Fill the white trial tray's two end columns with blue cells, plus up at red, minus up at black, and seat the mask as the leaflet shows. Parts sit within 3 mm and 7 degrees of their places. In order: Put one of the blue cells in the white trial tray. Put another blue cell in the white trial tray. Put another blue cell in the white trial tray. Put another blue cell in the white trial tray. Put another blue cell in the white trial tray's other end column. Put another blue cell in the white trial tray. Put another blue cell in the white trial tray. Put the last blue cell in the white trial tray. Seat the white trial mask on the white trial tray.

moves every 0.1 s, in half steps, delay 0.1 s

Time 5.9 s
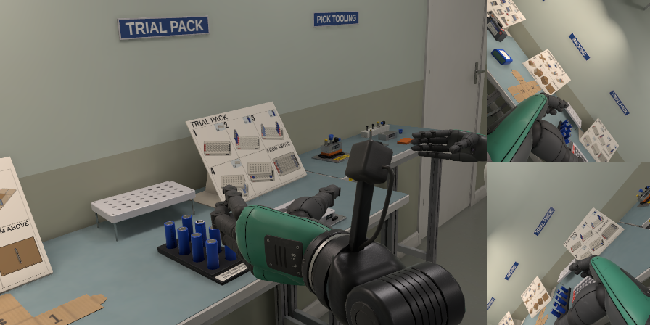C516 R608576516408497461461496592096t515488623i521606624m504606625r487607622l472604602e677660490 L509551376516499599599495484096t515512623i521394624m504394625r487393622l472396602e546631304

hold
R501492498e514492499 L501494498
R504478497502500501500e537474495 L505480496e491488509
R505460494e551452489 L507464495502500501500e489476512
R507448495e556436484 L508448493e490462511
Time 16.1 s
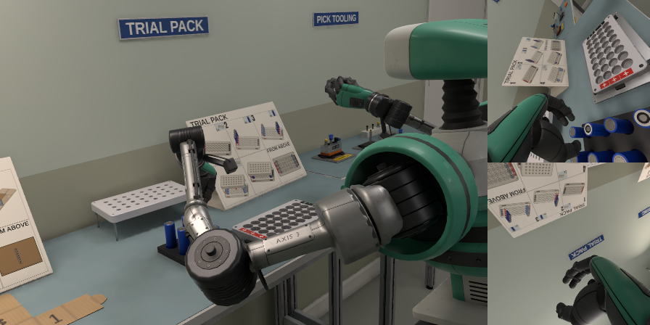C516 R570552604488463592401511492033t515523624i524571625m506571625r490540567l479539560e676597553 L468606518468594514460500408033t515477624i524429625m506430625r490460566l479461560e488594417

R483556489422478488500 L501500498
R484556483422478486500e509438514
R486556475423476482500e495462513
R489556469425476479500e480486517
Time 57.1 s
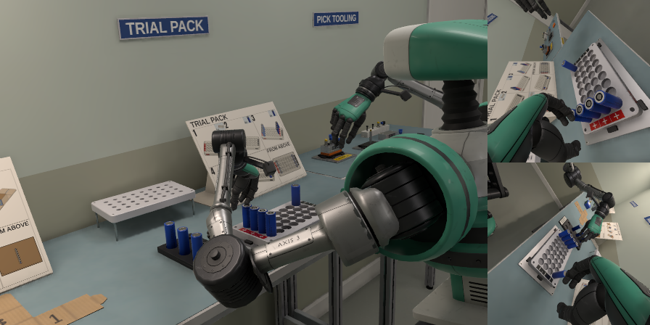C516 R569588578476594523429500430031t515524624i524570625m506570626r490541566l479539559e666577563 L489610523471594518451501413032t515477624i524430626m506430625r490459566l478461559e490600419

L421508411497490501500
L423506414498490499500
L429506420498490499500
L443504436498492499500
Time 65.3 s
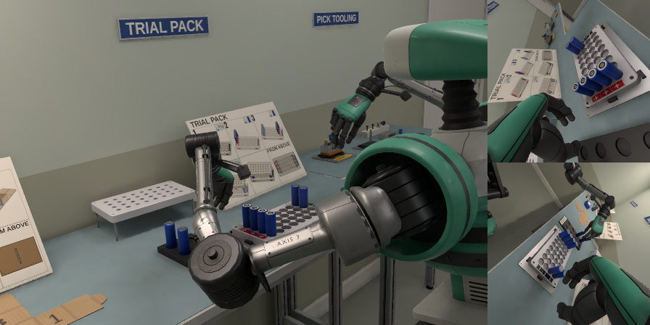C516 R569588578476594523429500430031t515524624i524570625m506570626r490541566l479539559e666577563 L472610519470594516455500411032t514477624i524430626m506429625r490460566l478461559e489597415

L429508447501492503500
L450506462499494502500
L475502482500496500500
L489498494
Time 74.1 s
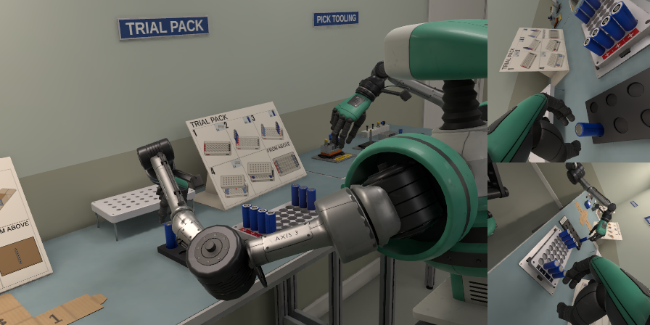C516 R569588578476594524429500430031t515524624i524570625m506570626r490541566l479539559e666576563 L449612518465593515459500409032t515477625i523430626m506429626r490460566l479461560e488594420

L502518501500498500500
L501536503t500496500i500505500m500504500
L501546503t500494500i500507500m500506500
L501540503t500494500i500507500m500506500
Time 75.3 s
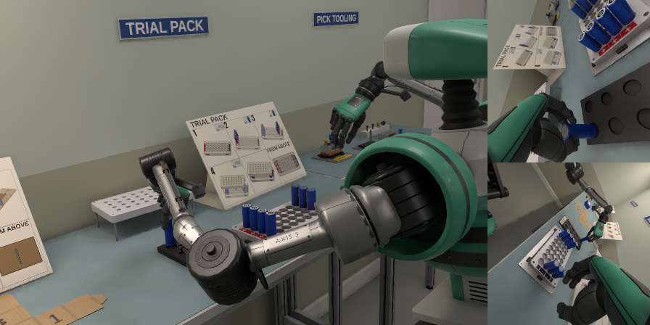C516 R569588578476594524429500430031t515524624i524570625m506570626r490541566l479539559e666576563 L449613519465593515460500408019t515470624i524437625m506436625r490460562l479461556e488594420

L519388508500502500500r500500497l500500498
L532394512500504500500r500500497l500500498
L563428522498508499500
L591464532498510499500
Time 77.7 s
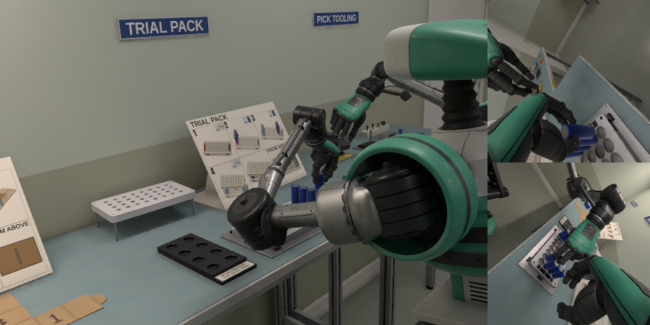C516 R569588578476594523429500430031t515524624i524570625m506570626r490541566l479539559e666577563 L548610556477594523429500430019t515471624i524437626m506437625r490457556l478459551e503596462

L502530501
L500510500
hold
hold
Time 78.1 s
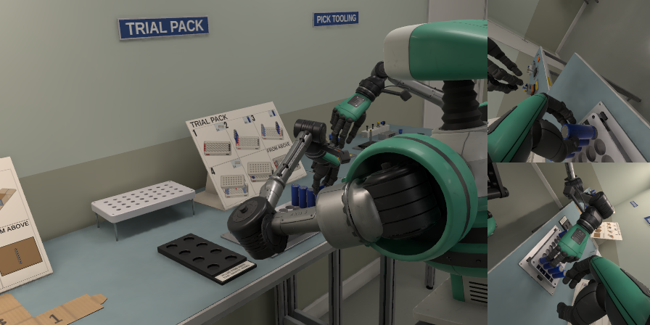C516 R569588578476594524429500430031t515524624i524570625m506570626r490541566l479539559e666577563 L548614556477594524429500430019t515471624i524437626m506437625r490457556l478459551e503598461

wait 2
L500504500501500503500
L500508500502500505500
L500512500
L500510500
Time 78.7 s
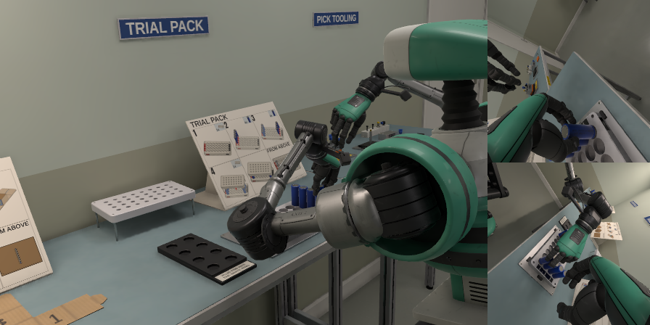C516 R569588578476594524429500430031t515524624i524570625m506570626r490541566l479539559e666577563 L548615556475594524429499430019t515471624i524437626m506437625r490457556l478459551e503598461

L498510499
L498510499
L501512498
L501510498
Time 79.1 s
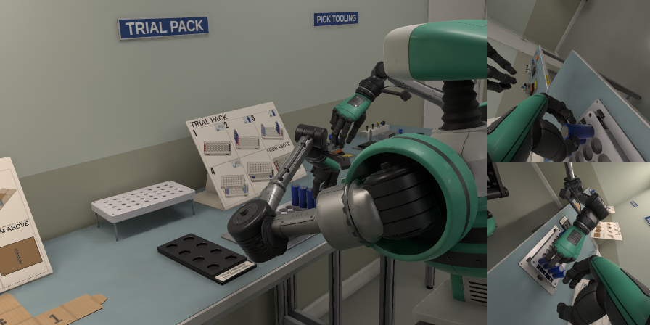C516 R569588578476594524429500430031t515524624i524570625m506570626r490541566l479539559e666577563 L548618556475594524429499430019t515471624i524437626m506437625r490457556l478459551e503599460

L501506498
L500502500
hold
hold
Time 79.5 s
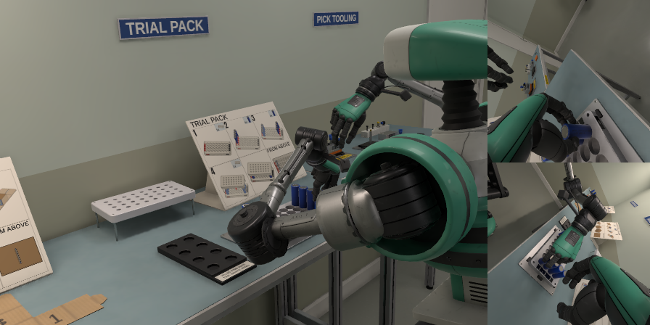C516 R569588578476594524429500430031t515524624i524570625m506570626r490541566l479539559e666577563 L548619556475594524429499430018t515471624i524437626m506437625r490457556l478459551e504600460

hold
L500498500500498500500t501490497i499506498m500504498
L500498500500496500500t500499500i500501500m500501500
L503498499500494500500t500501500i500499500m500499500
L503498499500494500500t500501500i500498500m500498500
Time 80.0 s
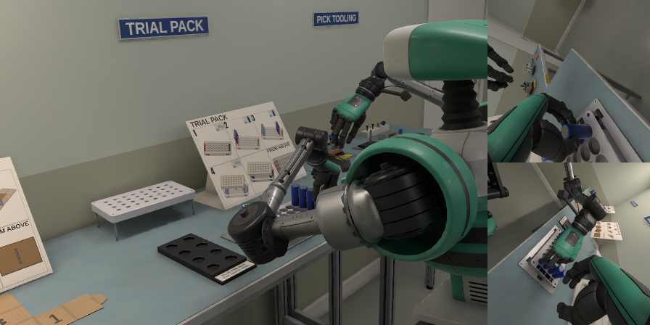C516 R569588578476594524429500430031t515524624i524570625m506570626r490541566l479539559e666577563 L548618556475594524430499428021t514472624i524436626m506436625r490457556l478459551e504600460

L501498498500494500500t500501500i500498500m500498500
L500496500500494500500t500502500i500497500m500497500
L500480500t500505500i500494500m500496500r500502504l500500502
L500458496t501503500i500495500r500501504l500501503
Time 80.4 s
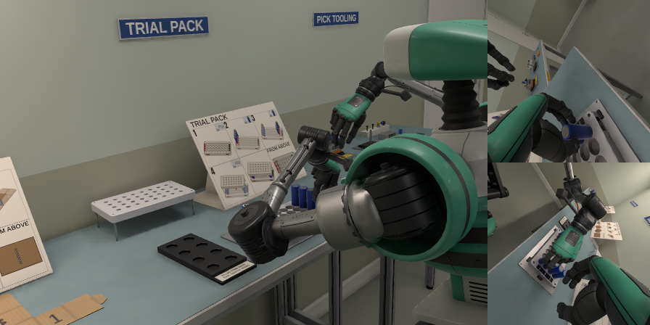C516 R569588578476594524429500430031t515524624i524570625m506570626r490541566l479539559e666577563 L548617556474594523433499426028t514475624i524432626m506432625r490458557l478459552e504599460

L491436479502502501500r500502507l501503504
L483424459500504500500l501502505
L473422443500506500500r500500503l500500503
L472428438500508500500r500500502l500499503
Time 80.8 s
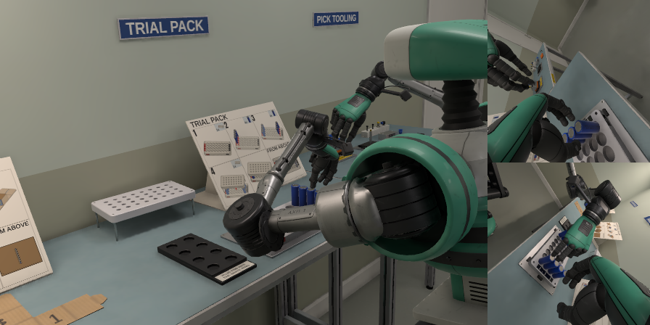C516 R569588578476594523429500430031t515524624i524570625m506570626r490541566l479539559e666577563 L545603549474594524431500427032t515476624i524429626m506430625r490459563l478461557e500594458

L476446447r500500502l500500502
L485462460497504501500
L492480480r500500502
Ll501500501
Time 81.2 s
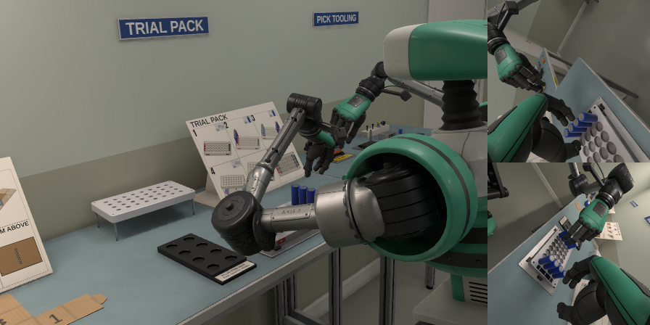C516 R569588578476594524429500430031t515524624i524570625m506570626r490541566l479539559e666577563 L542595541475594525429499430032t515477624i524429626m506430625r490459565l478461559e496591454

L498500499500500500500
hold
hold
Rt500498501i500502501m500501500
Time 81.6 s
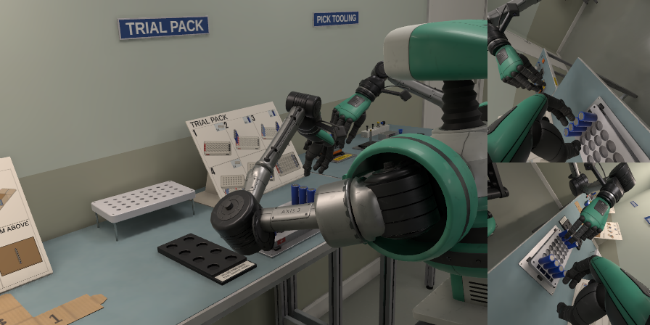C516 R569588578476594524429500430031t515524624i524570625m506570626r490541566l479539559e666577563 L541595541475594525429499430032t515476624i524429626m506430625r490459566l479461560e496592454

Rt500491502i500511502m500506501r499500503l500500501
Rt500479502i499521502m500518502r499501525l501498514
Rt501472499i498530498m499528500r496527551l499510538
Rt501474497i497522497m498523500r496552551l493542547
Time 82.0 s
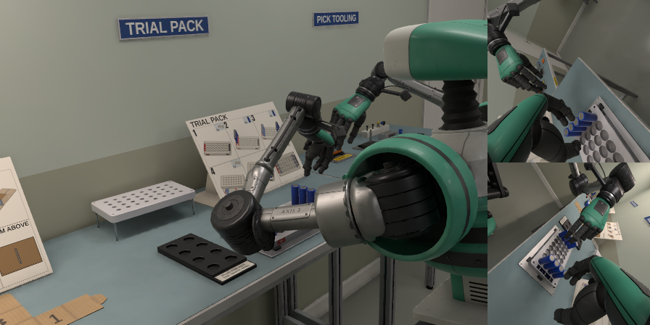C516 R569588578476594524429500430071t515504626i523592627m506588628r489543595l480537577e666577563 L541595541475594524429499430032t515476624i524429626m506430625r490459566l479461560e496592454

Ri498514497m498519498r498562527l492562528
Rr501541505l495550505
Rl499526493
Rr501506499l500510495
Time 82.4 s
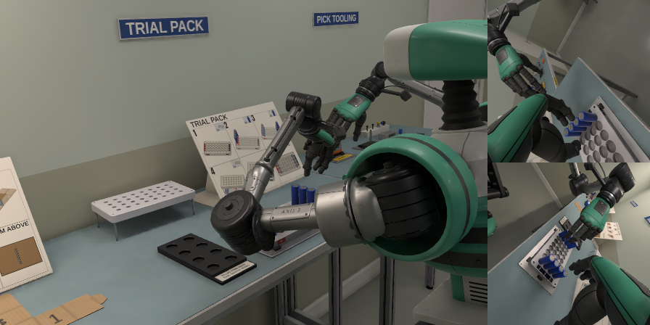C516 R569588578476594524429500430096t515488623i521606624m504606626r488604622l472599605e666577563 L541595541475594525429499430032t515476624i524429626m506430625r490459566l479461560e496592454

Rr500503499
Rl500501500 B500502500
B501507500
Rl500501500 B501514500
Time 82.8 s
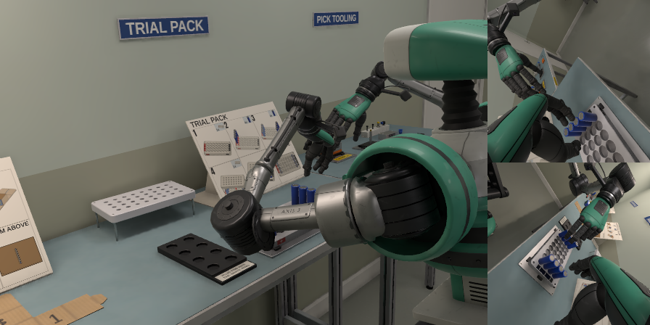C516 R568588578476594523429499430096t515488623i521606624m504607626r488607621l472603603e665577562 L541595541474594524429499430032t515476624i524429626m506430625r490459566l479461560e496592453

B501522500
B501530501
B502538501
B502545501
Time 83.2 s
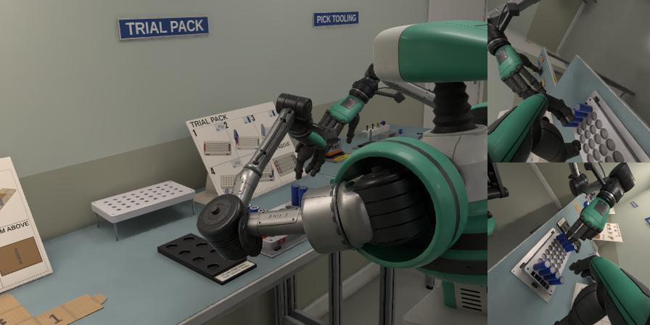C516 R560588571476594523429499429096t515488623i521606624m504607626r488607621l472603603e657577555 L532595533474594524429499429032t515476624i524429626m506430625r490459566l479461560e487592446

B502552500
B503557501
B503563501
B503567501
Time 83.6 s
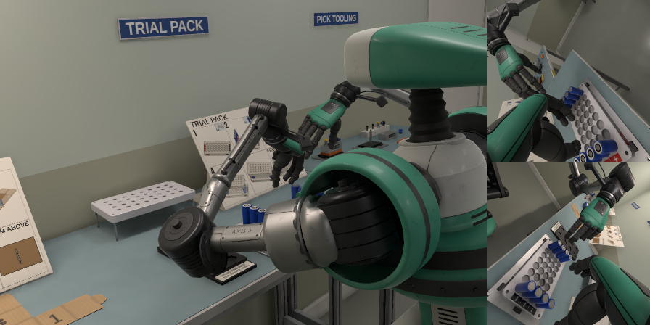C516 R542588556476594523429499429096t515488623i521606624m504607626r488607621l472603603e640577541 L515595518474594524429499429032t515476624i524429626m506430625r490459566l479461560e470592431

B503571501
B504574502
B504577502
B504578501
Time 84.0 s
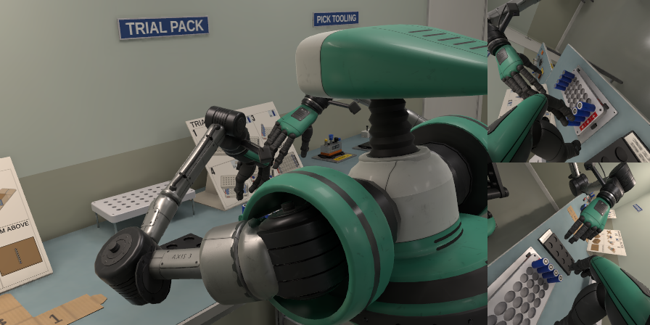C516 R520588536476594523430500429096t515488623i521606624m504607626r488607621l472603603e617577522 L493595499474594524430499429032t515476624i524429626m506430625r490459566l479461560e448592411

B503578501
B503578501
B504576501
B504574501
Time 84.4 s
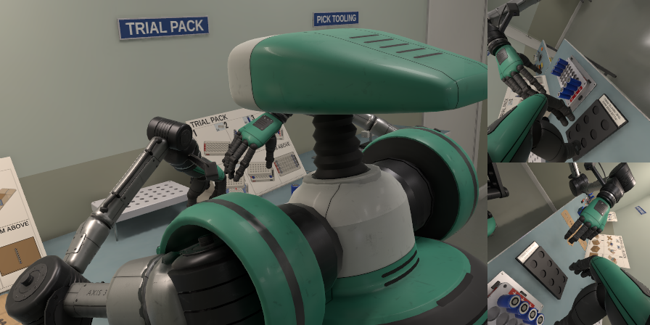C516 R496588515476594523430500429096t515488623i521606624m504607626r488607621l472603603e594577501 L469595477474594524430499429032t515476624i524429626m506430625r490459566l479461560e425592390

B503571501
B503568501
B503563501
B503558501
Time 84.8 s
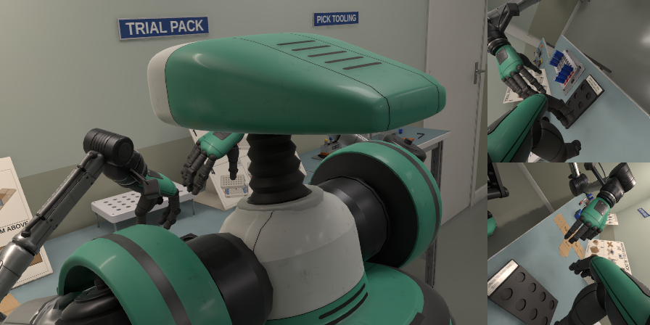C516 R475588497476594523430500429096t515488623i521606624m504607626r488607621l472603603e573577483 L448595459474594524430499429032t515476624i524429626m506430625r490459566l479461560e404592372

B502552501
B502545501
B502538501
B502531501
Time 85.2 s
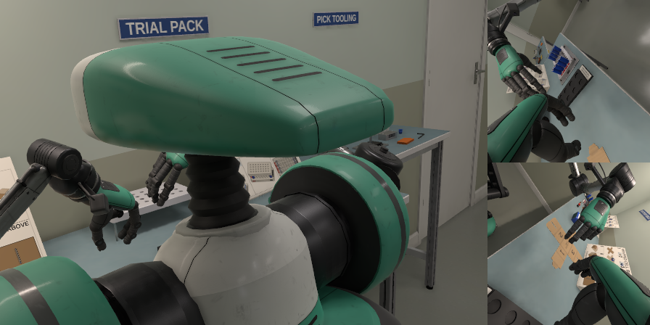C516 R460588484476594523430500428096t515488623i521606624m504607626r488607621l472603603e559577471 L434595446474594524430499428032t515476624i524429626m506430625r490459566l479461560e390592359

B501523500
B500515500
hold
hold
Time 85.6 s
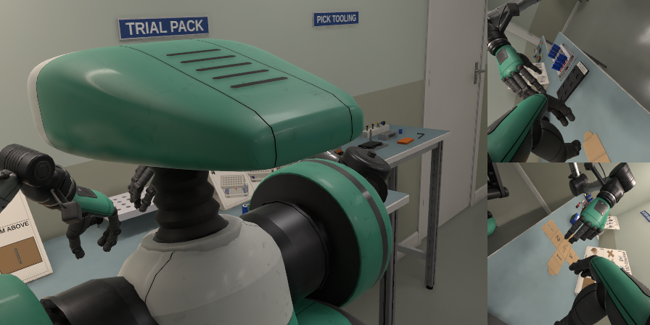C516 R455588479476594523430500428096t515488623i521606624m504607626r488607621l472603603e553577466 L429595441474594524430499428032t515476624i524429626m506430625r490459566l479461560e385592354

hold
hold
hold
hold
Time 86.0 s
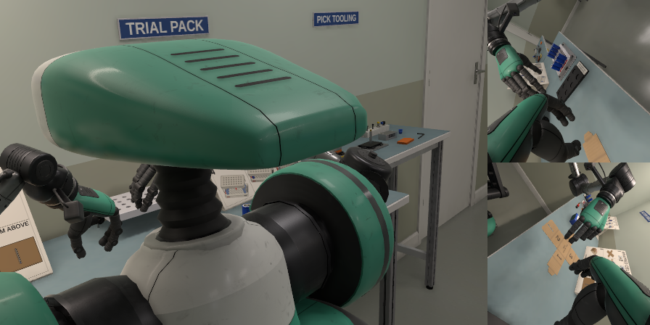C516 R456588480476594523430500428096t515488623i521606624m504607626r488607621l472603603e554577466 L429595442474594524430499428032t515476624i524429626m506430625r490459566l479461560e385592354

hold
hold
R499504511497514505500t500507502i500498501m500498500r500497500l500498501
R496508520493528510500t500512501i500493501m500492499r500492500l500494503
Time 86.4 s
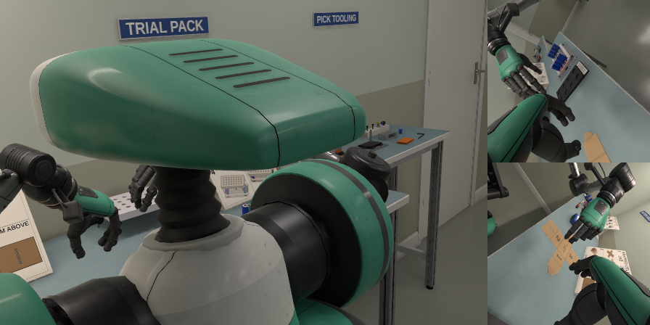C516 R455588481475594523428498430096t515489623i521605624m504606626r488606621l472603603e554577466 L429595442474594524430499428032t515476624i524429626m506430625r490459566l479461560e386592354

R496512534486546518500t500515501i500489501m500488500r500488500l500490505
R494514542482560525500t499511500i500490500m500488500r500488500l500489504
R494518549475568530500t499511500i500494499m500488500r500488500l500488502
R494520551472568532500t500512500i500492499m500488500r500488500l500489501
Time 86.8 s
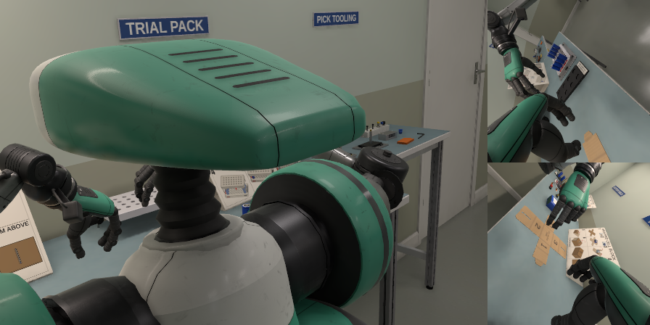C516 R454591488471593522409480463071t515506625i521592626m504591625r488591621l472587609e564575461 L429595442474594524430499428032t515476624i524429626m506430625r490459566l479461560e386592354

R494520551465566536500t500512500i500489500m500488500r500488500l500495500
R494518549462562539500t500504500i500489500m500489500r500489500l500495500
R495518547458558541500t500502500i500490500m500495500r500495500
R497518544457554543500t500502500i500495500m500496500r500497500
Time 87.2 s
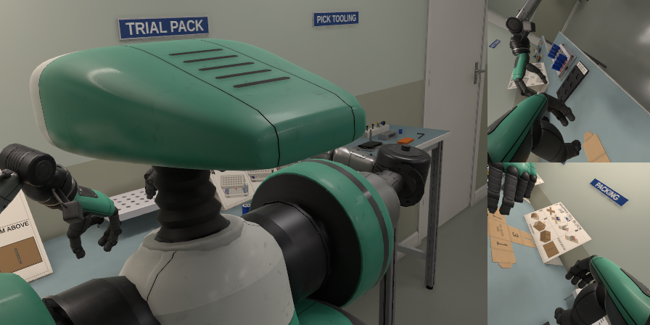C516 R452595498456589513412454512049t515515625i521579626m504578625r488578622l472579609e571572456 L429595442474594524430499428032t515476624i524429626m506430625r490459566l479461560e386592354

R498520542454550544500t500500499i500499500m500499500
R499518540453546541500i500499500m500498500
R498516530462536534500t500503500i500497500
R498510521471524525500t501510499i500494499m500497499
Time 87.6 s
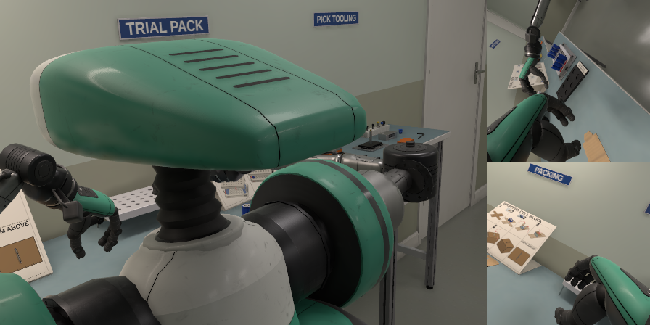C516 R451598505436577505436444553045t515516624i521576626m504576625r488577622l472579609e574571455 L429595442474594524430499428032t515476624i524429626m506430625r490459566l479461560e386592354

R499508515478518520500t500501500i500499500m500499500
R501506516479516518500t500498500m500501500
R501506516480516517500
R500506518480516517500m500501500
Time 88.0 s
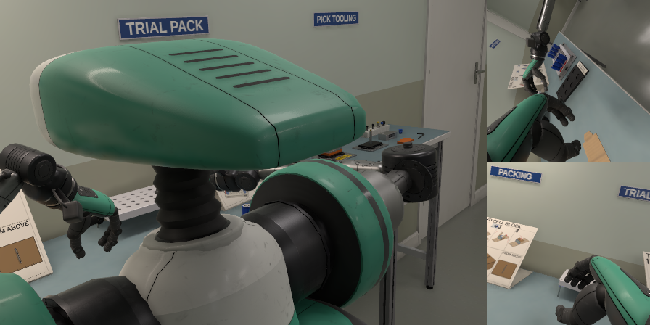C516 R450599508427568501450446568042t515518624i521575626m504576625r488577622l472579609e573572455 L429595442474594524430499428032t515476624i524429626m506430625r490459566l479461560e386592354

R499506515479516518500
R499506515478516520500
R497506514478516520500
R497506514479516518500
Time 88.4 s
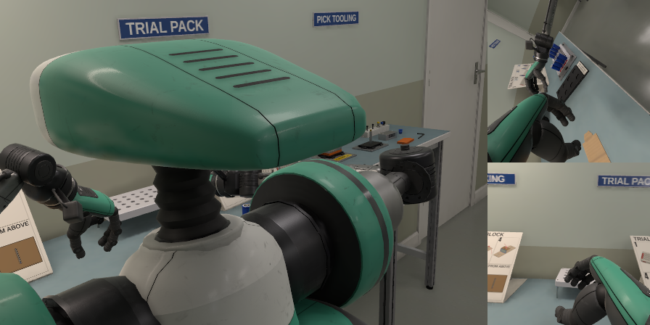C516 R450601511419559500464452580043t515518624i521575626m504576625r488577622l472579609e573573455 L429595442474594524430499428032t515476624i524429626m506430625r490459566l479461560e386592354

R498508517472518524500
R498512526459526535500
R497518532448532543500
R496520534442536546500
